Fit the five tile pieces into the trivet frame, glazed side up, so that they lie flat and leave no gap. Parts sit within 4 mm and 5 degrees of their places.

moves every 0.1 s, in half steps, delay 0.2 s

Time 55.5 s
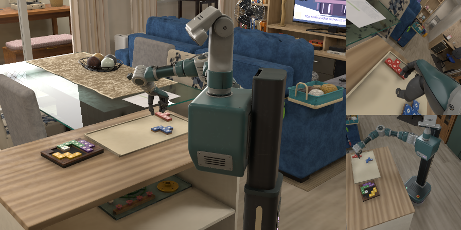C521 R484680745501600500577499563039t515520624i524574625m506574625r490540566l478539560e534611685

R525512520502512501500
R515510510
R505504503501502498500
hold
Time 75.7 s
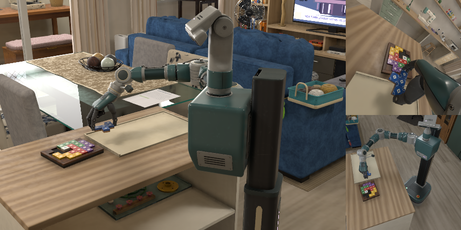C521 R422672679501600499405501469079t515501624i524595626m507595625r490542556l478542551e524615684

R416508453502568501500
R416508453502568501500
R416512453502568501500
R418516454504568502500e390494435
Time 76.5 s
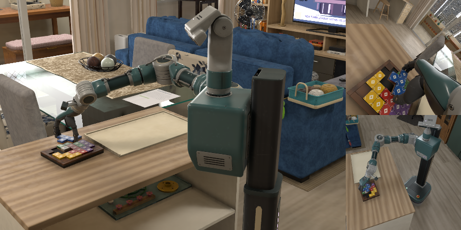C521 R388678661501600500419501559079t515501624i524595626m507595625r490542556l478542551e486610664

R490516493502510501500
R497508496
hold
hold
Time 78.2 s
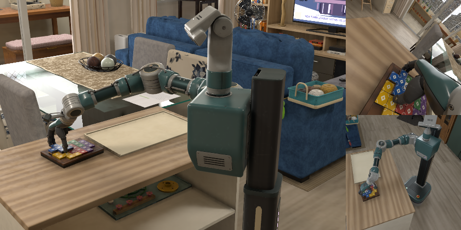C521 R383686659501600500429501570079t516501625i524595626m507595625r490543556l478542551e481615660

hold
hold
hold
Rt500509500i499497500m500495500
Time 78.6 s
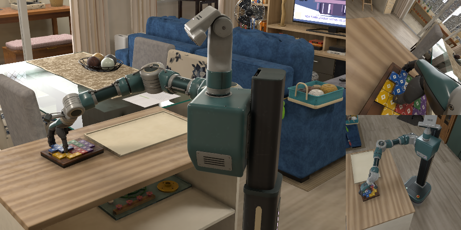C521 R383686659501600500428501569079t516502625i524596626m507595625r490543556l478542551e481615660

Rt500503500i500499500m500498500
Rt500499500i500501500m500501500
Rt500499500i500501500m500501500
Rt500498500i500502500m500502500
Rt500498500i500502500m500502500
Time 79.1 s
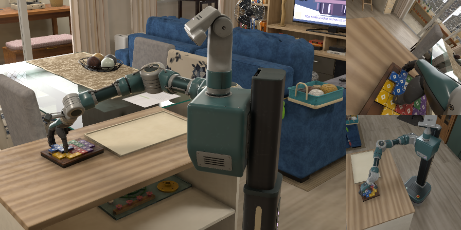C521 R384686659501600500428501569082t516500625i524597626m507597625r490543556l478542551e481615660

Rt500495500i500503500m500503500r500498502l500499501
Ri500501500r500499504l501498505
Rt499496500r500497505l500499504
Rr500499506l501498504
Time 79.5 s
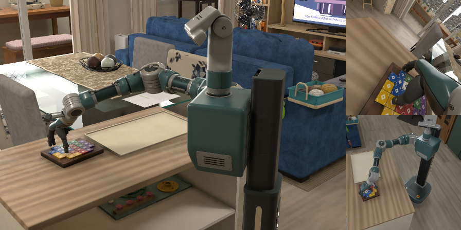C521 R384686659501600500428501569089t516496625i524600626m507599625r490541558l478541552e481615660

Rl501498503
Rr500500504l501498503
Rl500500502
Rr500500502
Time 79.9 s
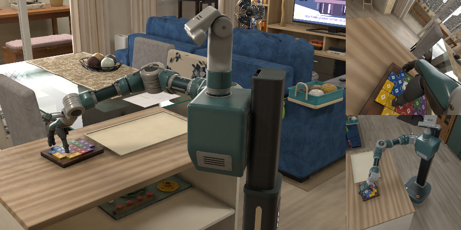C521 R384686659501600500428501569091t515494624i524599626m507599625r490540564l479538557e481615660

Rl500501501
R501494498l500500501
R501480498
R502460501
R509438514e511466508
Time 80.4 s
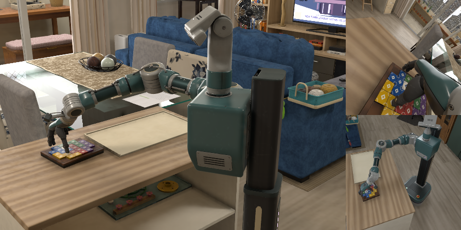C521 R383684659501600500428501569091t515494624i524599626m507599625r490540566l479539559e481614660

R514424530
R517420545
R520432552
R518446546
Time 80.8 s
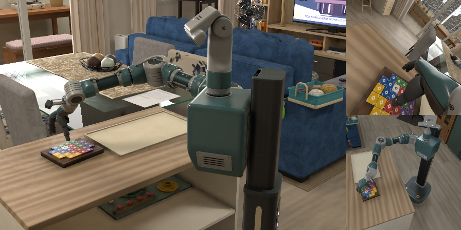C521 R385670665501600500428500569091t515494624i524599626m507599625r490540566l478539559e485607663

R513464534
R508480518
hold
hold
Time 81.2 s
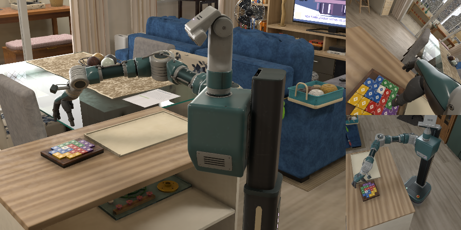C521 R388662673501600500428501569091t515494624i524599626m507599625r490540566l478539559e489604666

hold
hold
hold
hold
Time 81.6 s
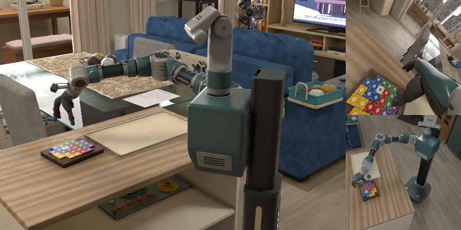C521 R388662673501600500428501569091t515494624i524599626m507599625r490540566l478539559e489604666

hold
hold
hold
hold
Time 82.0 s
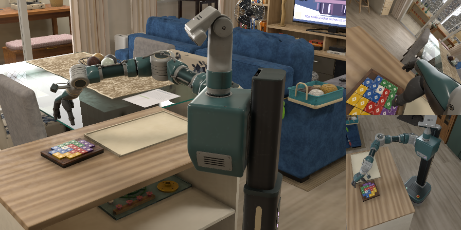C521 R388662673501600500428501569091t515494624i524599626m507599625r490540566l478539559e489604666

done
